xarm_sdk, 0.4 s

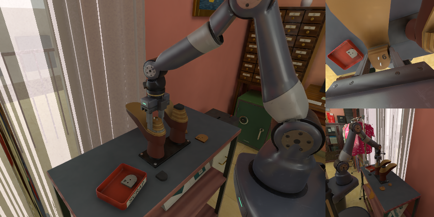R 481 -142 175, 0 0 -100, -55 -83 0, 49. Camera 351 488 570, 14 -88 -45, -98 -17 3
arm.set_servo_cartesian([480.6, -141.6, 175.2, 179.8, -0.1, -33.6])
arm.set_gripper_position(381)

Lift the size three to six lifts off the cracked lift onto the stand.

arm.set_servo_cartesian([481.1, -141.6, 207.8, 179.9, -0.2, -33.6])
arm.set_gripper_position(308)
